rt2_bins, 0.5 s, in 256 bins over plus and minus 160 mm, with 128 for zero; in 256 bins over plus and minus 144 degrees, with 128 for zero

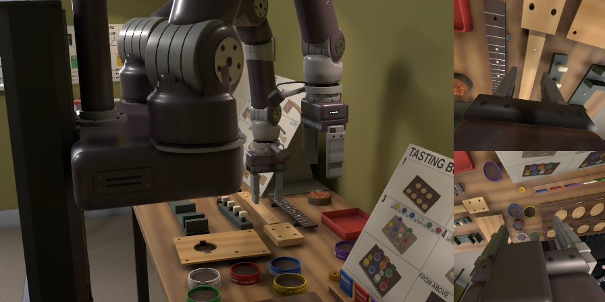R 349 38 256, 0 0 -100, 0 -100 0, 94. L 370 418 68, 0 0 -100, -100 1 0, 50. Base. Camera -103 -934 549, 26 94 -24, 96 -27 -3

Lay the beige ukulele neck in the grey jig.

0 128 128 128 128 128 128 0 128 128 125 128 128 128 120 128 128 128
